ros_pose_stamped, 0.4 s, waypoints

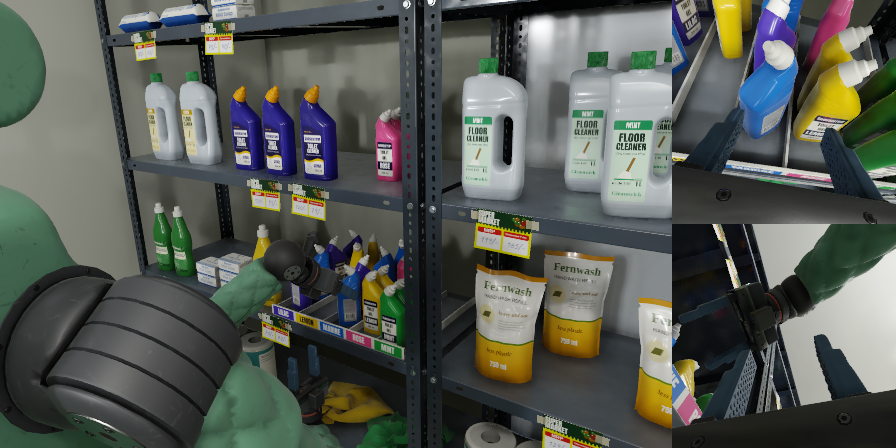R 721 -26 -1, -1 -1 100, -97 26 0, 55. L 846 -69 114, 75 -24 -62, -30 -95 0, 72. Base. Camera -236 -583 642, 86 41 -29, 41 -91 -6
right_pose: {position: {x: 0.7214, y: -0.0258, z: -0.0009}, orientation: {x: 0.000, y: -0.004, z: 0.610, w: 0.792}}
right_gripper: {position: 0.0550}
left_pose: {position: {x: 0.8462, y: -0.0689, z: 0.1137}, orientation: {x: 0.888, y: -0.137, z: 0.433, w: 0.068}}
left_gripper: {position: 0.0716}
base: {forward: 0.0000, left: 0.0000, turn_left: 0.000}

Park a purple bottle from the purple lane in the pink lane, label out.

right_pose: {position: {x: 0.7215, y: -0.0246, z: -0.0009}, orientation: {x: 0.000, y: -0.004, z: 0.610, w: 0.792}}
left_pose: {position: {x: 0.8793, y: 0.0921, z: 0.1021}, orientation: {x: 0.904, y: -0.123, z: 0.407, w: 0.055}}
base: {forward: -0.0001, left: -0.0001, turn_left: 0.000}
